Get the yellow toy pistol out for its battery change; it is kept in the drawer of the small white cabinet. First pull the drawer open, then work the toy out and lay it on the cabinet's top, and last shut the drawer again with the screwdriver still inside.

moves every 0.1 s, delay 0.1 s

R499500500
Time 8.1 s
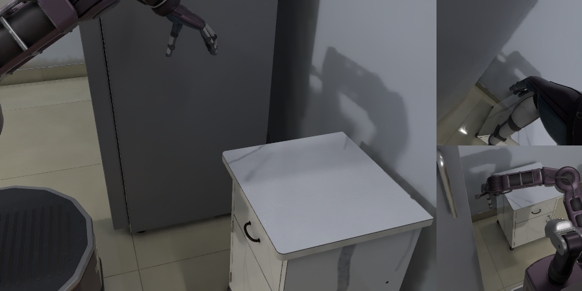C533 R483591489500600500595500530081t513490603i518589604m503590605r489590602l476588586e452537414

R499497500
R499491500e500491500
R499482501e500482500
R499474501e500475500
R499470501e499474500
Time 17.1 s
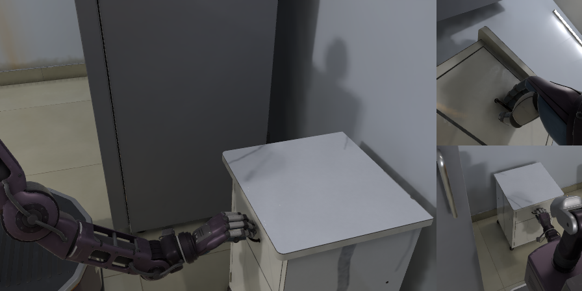C533 R515664418586542528540409512017t513524604i518554605m503554606r490555602l477557592e420625388

Rt500504500i500495500m500494500r500495500l500494500
Rt500504500i500494500m500494500r500495500l500494500
Rt500504500i500494500m500494500r500494500l500494500
Rt500504500i500494500m500494500r500494500l500494500
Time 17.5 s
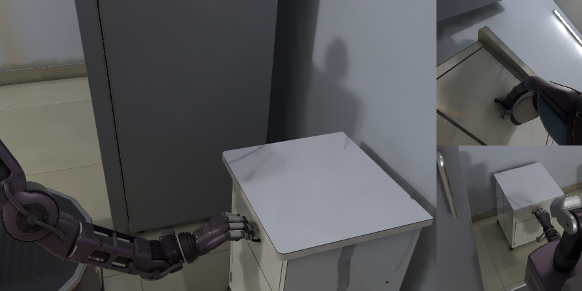C533 R515664418586542528540409512006t513529605i518548606m503547606r490549602l477550592e420625388

Rt500505500i500497500m500499499r500494500l500494499
Rt500505500i500500499r500499499
Rt501509497i499493498m500495498r500497499l500494500
Rt502518492i499488495m500492497r501495498
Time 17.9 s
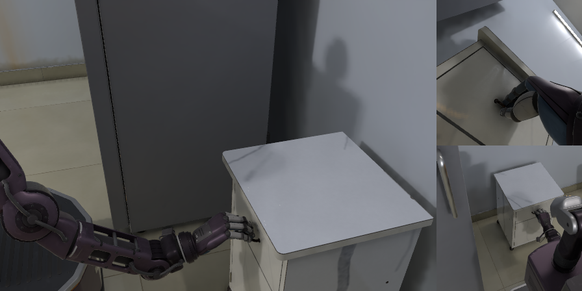C533 R515664418586542528540409512003t513531605i518547606m503546606r489547603l477544591e420625388

Rt503525487i499483492m501489495r501495498
Ri499484493r501494497
R496500500m501492496
R491497498t502521490
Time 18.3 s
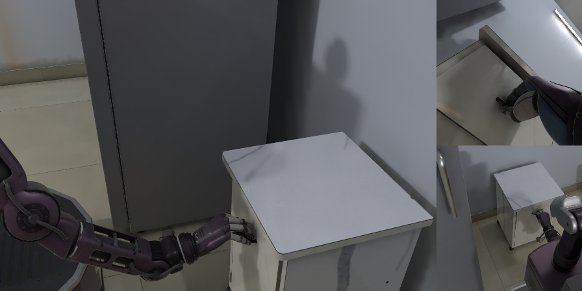C533 R515665418586542528540409513000t513535603i518542605m504539603r490544602l476540592e420625389

R480497494i498487494r500497499
R466497490
R454497487t503522489m500496498
R448497484r501496498
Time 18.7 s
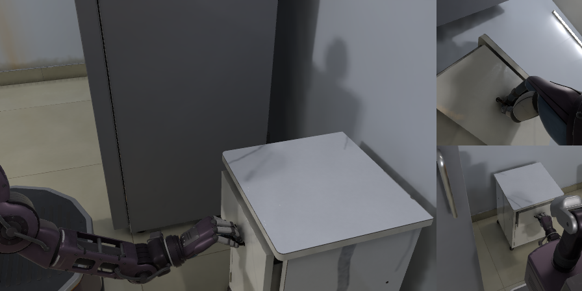C533 R507665416586543528541410513000t513535603i518541605m504539603r489545602l476540592e412627384

R446498484
R447498484
R448498484
R447498484
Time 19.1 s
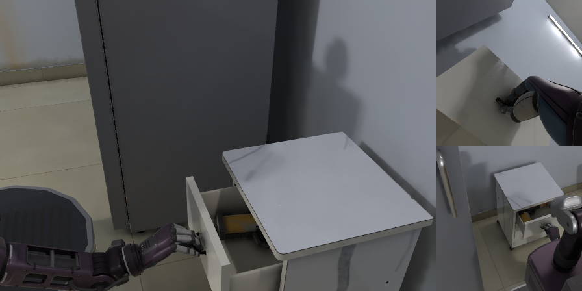C533 R487665409586543528541410513000t513535603i518541605m504539603r490544602l476540592e393628374

R451498485i498487493r500498499
R459498488
R469498491
R478498494
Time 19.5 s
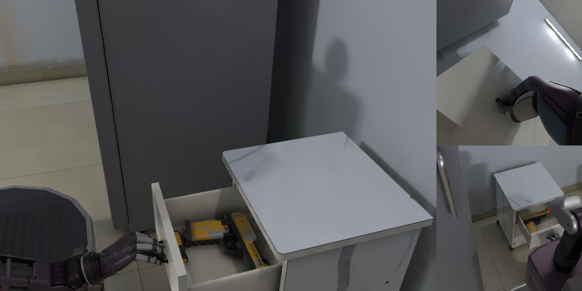C533 R469664404586542528540409512000t513534603i519540604m504538603r490544602l476540592e377625368

R486498497
R493498499
hold
hold
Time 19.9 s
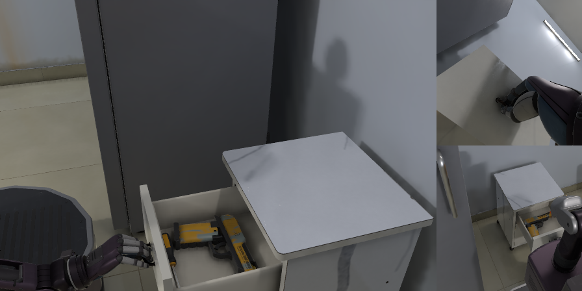C533 R465664402586542528540409512000t513534603i519540604m504538603r490544602l476540592e373624366

R498498501t503518493i497490496m500498499
R497498500t501506498i499497499m500499500r500499500
R495498500t500499500i500501500m500501500r500501500l500501500
R495499500t500498500i500504500m500503500r500503500l500504500
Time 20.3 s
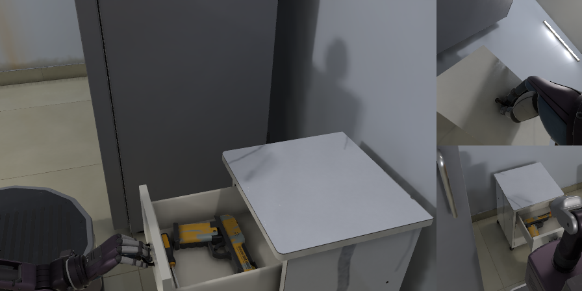C533 R464664402586542528540409512000t513532604i519540605m503538603r490544602l476540592e373624366

R495500499t500497499i502508501m500506501r500506500l500505500
R495501499t500484499i501520500m499519501r500517500l499525500
R494501498t500469499i500532499m499539500r500527501l501523502
R493499498t500464500i500532501m501540499r500532500l499532498
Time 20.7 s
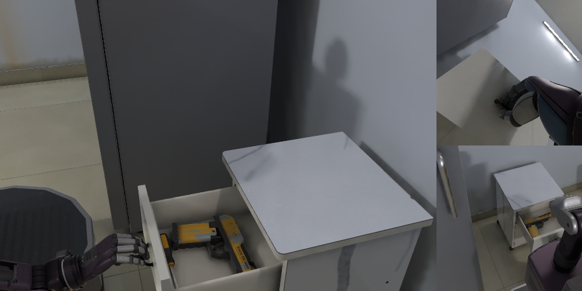C533 R462664401586542528540409512029t513517604i520559605m503558605r490560602l475560594e371623365

R489494497499499502500t500477500i499525500m501525500r500524500l500521496
R487488496499497503500i498517499m501516500l500516495
R487484496499490503500i497511498m500505500r500505500l501509496
R490480496499484501500i498503500m500501500r500502500
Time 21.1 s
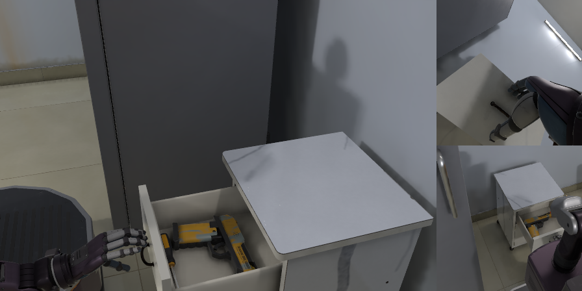C533 R457660400584545532542411515080t513494604i518587605m504586605r490584602l476582589e367618360

R494479498499480500500i499498500
R498479499500479500500i500496501
R499480500500478500500
R500481499500479500500
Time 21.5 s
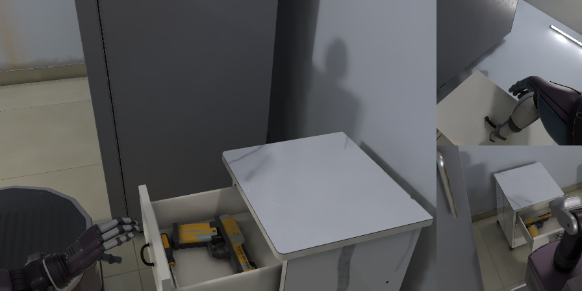C533 R455653400574545550537411525078t513494604i517585605m504585605r490585602l477583588e372611348

R500481500500478500500
R501481500500479500500
R502480501500479500500
R503480502499479500500
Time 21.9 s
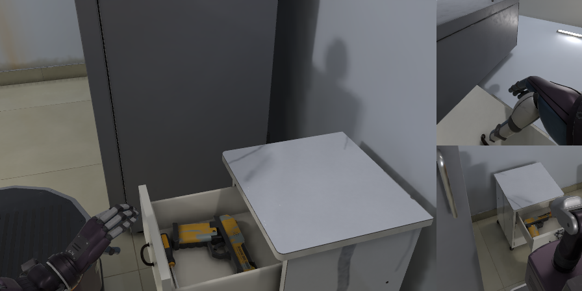C533 R455646400557545569529411535078t513494604i517584605m504585605r490585602l477583588e384602337

R505480503498478501500
R507480504497479501500
R511481506495479502500
R515481509493480502500
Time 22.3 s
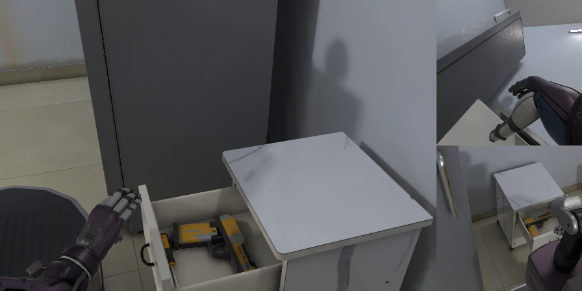C533 R456638402535548580519412544078t513494604i518584605m504585605r490585602l477583588e397593332

R521483513490482503500
R526485517487485503500
R532488520483489504500
R536491522481493504500
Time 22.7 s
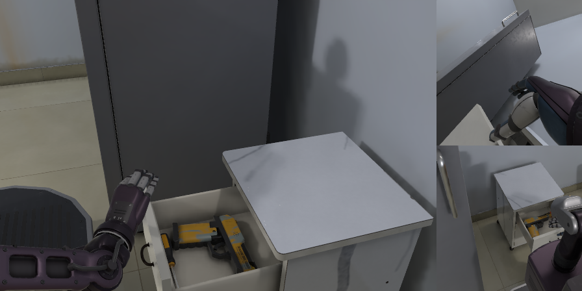C533 R464633407514560578510420560078t513494604i518584605m504585605r490585602l477583588e410587332

R536495522480495503500
R535499522480495503500
R530504520480494503500
R526509519480494503500
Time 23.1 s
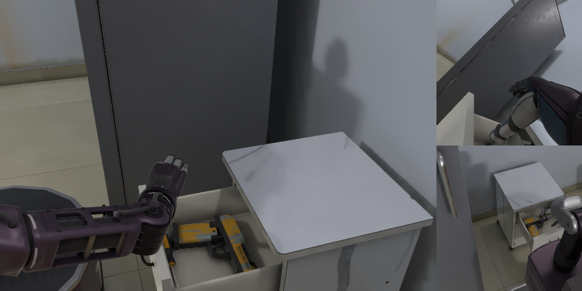C533 R478633416504581558507442581078t513494604i518584605m504585605r490585602l477583588e427585339

R521515516480493503500
R517519514481492503500
R513524512481491504500
R510527511481491504500
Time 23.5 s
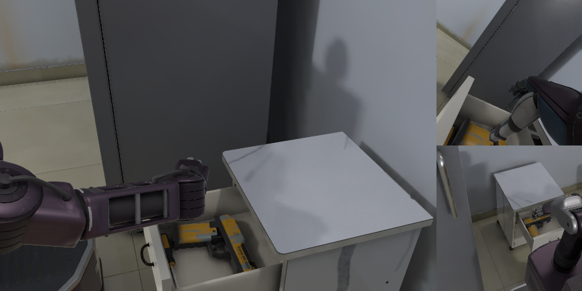C533 R484639420496592539501461592078t513494604i518584605m504585605r490585602l477583588e436585346

R508529511481491504500
R507529510482491504500
R506526508484492503500
R504520506487493503500
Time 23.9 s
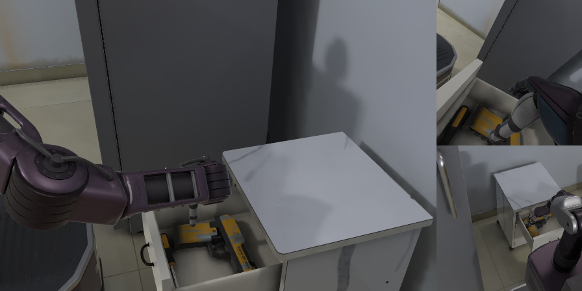C533 R487651423487598515491484598078t513494604i518584605m504585605r490585602l477583588e446587359

R502512504492496501500
hold
hold
hold
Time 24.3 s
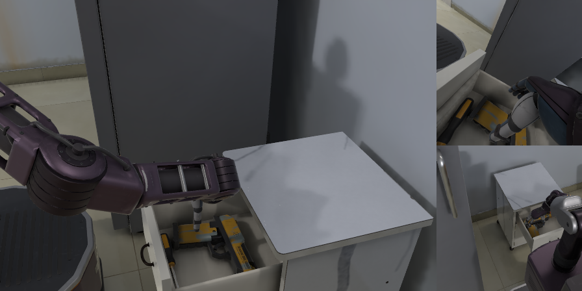C533 R488655424485599505486493599078t513494604i518584605m504585605r490585602l477583588e450589366

hold
R499507500
R499516500
R499525501
R499528501
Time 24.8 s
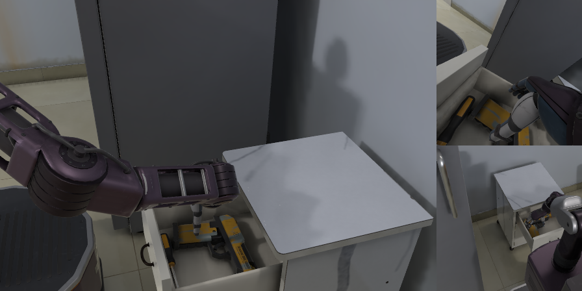C533 R488659424485599505486493599078t513494604i518584605m504585605r490585602l477583588e449590367

R498527501
R499523500
R499519500
R500515500
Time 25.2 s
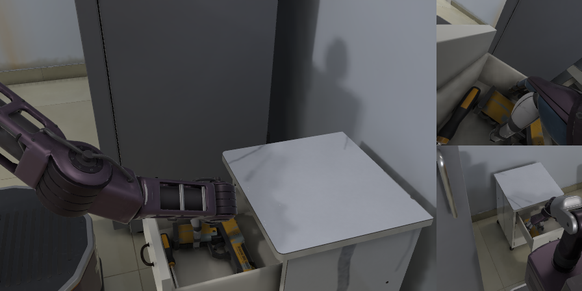C533 R488670424485599505486493599078t513494604i518584605m504585605r490585602l477583588e449596375

R500512500
R499509500
R499505501
hold
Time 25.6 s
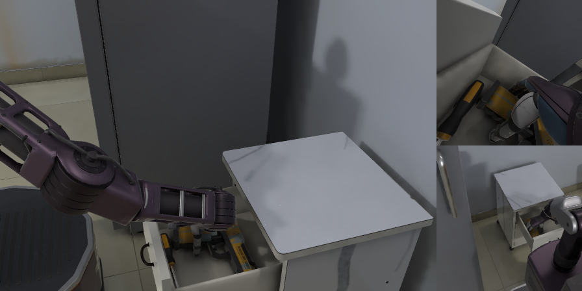C533 R488674424485599505486493599078t513494604i518584605m504585605r490585602l477583588e448598377

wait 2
Rt500506500i500495500m500495500r500496500l500495502
Rl500495502
Rm500495500r500496500l500495502
Rt500505500i500502500m500495500r500496500l500498501
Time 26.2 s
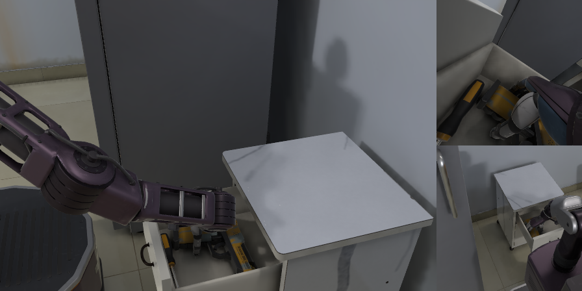C533 R488674424485599505486493599070t513499605i517581606m504581605r490582602l477578591e448598378

Rt499505500m500495500r500496500l500501500
Rt500506500i500502500m500495500r500496500
Rt500505500m499500500r500496500
Rt500505500m500501500r500496500
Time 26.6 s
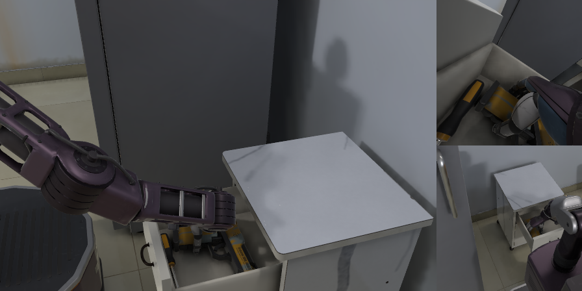C533 R488674424486599505486493599062t513505604i518582606m504576605r490577602l477577591e448598378

Rt500505500i500498500m500498500
Rt501518499i500491502m500494500l500499500
Rt502530495i500484501m500490499r500496500
Rt502533493i500484501m500489499r500495500l500498501
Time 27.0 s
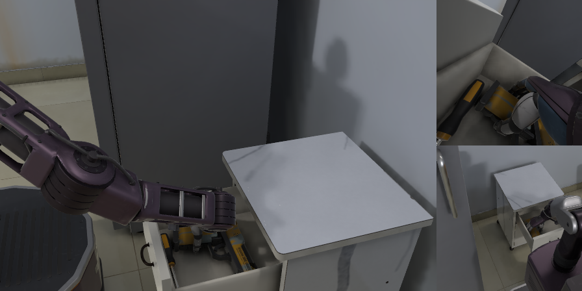C533 R488674424486599505486493599055t513509605i518577607m503576605r490576602l478575592e448598378

R500497500t502532492i500485499m500487498
R500492501r500494500l499499500
R499485501
R498479502t501531492
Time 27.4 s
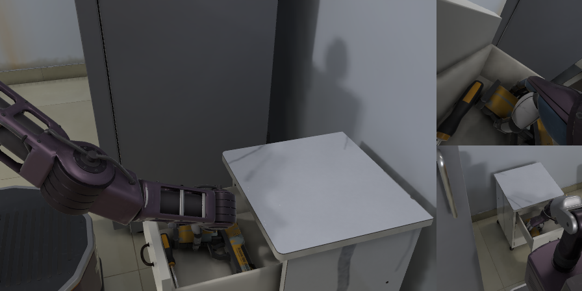C533 R488672424486599505486493599054t514510605i518577606m503576605r489575602l477574592e449598377

R499478502t500531492l500499500
R499480502
R500485501
hold
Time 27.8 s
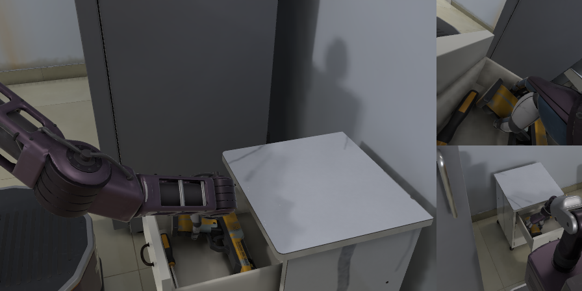C533 R487665425485599505486493599054t514510605i518577606m503576605r489575602l477573592e449594372

Rt498531492m501487498r501494500l500499500
hold
hold
R499490501499500503500
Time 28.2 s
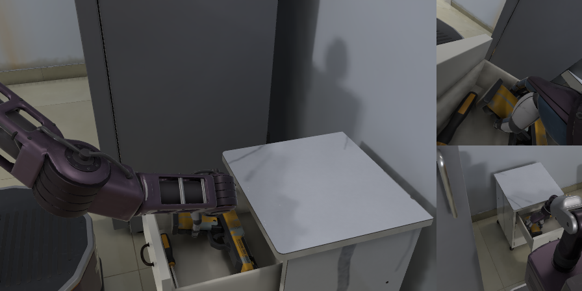C533 R488664425485599505486493599054t513510605i518576606m503576605r489575602l477572592e449593371

R498481500497500507500
R498470500496500512500
R497466499495500514500
R495462499495500514500
